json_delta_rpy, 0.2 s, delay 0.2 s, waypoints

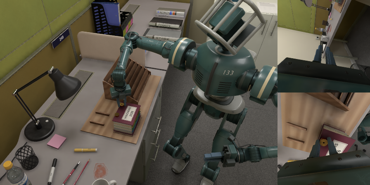R 345 -407 118, 0 0 -100, -81 58 0, 25. L 377 139 129, 64 -77 -8, -5 7 -100, 13. Base. Camera 1007 264 1047, -58 -47 -67, -62 78 -2

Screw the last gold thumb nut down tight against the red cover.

{"right": {"position": {"x": 0.1, "y": -0.8, "z": 0.0}, "rotation": {"roll": 0.1, "pitch": -0.2, "yaw": 47.2}, "grip": 0.30}, "left": {"position": {"x": -0.1, "y": -0.1, "z": 0.2}}, "base": {"forward": -0.2, "left": 0.0, "turn_left": 0.0}}
